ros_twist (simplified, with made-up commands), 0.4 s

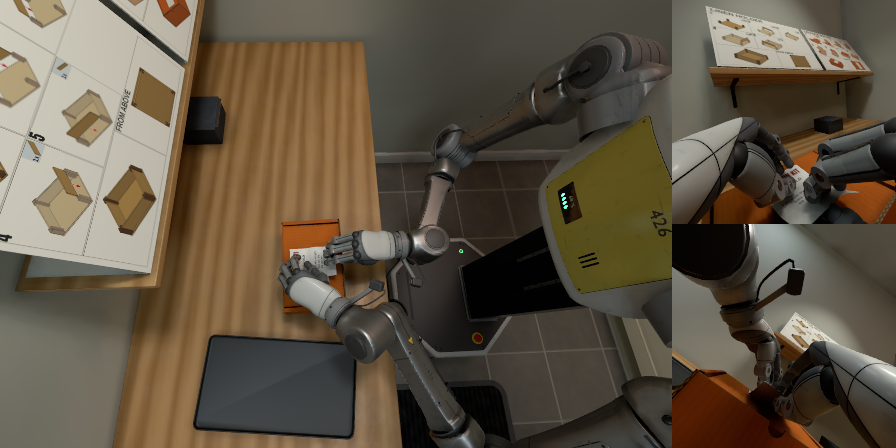R 555 -9 111, 84 3 -54, 53 2 84, 0, tips 18 44 133, 24 58 134, 7 58 135, -11 53 131. L 621 -2 103, 19 -62 -76, -88 23 -41, 11, tips 17 -39 133, 25 -66 135, 6 -66 135, -11 -68 131. Base. Camera 570 160 814, -4 -34 -94, -100 4 3

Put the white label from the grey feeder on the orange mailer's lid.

right_twist: {linear: {x: 0.003, y: 0.000, z: 0.003}, angular: {x: 0.00, y: 0.00, z: 0.00}}
right_gripper: {position: 0.006}
right_thumb: {thumb_x: -0.003, thumb_y: -0.014, thumb_z: 0.001}
right_index: {index_x: 0.000, index_y: 0.011, index_z: 0.000}
right_middle: {middle_x: 0.000, middle_y: 0.009, middle_z: 0.000}
right_ring: {ring_x: 0.000, ring_y: 0.013, ring_z: 0.000}
left_twist: {linear: {x: 0.000, y: 0.000, z: 0.000}, angular: {x: 0.00, y: 0.00, z: 0.00}}
left_gripper: {position: 0.021}
left_thumb: {thumb_x: -0.003, thumb_y: 0.007, thumb_z: 0.001}
left_index: {index_x: 0.000, index_y: 0.000, index_z: 0.000}
left_middle: {middle_x: 0.000, middle_y: 0.000, middle_z: 0.000}
left_ring: {ring_x: -0.002, ring_y: 0.003, ring_z: 0.002}
cmd_vel: {linear: {x: 0.000, y: 0.000}, angular: {z: 0.000}}
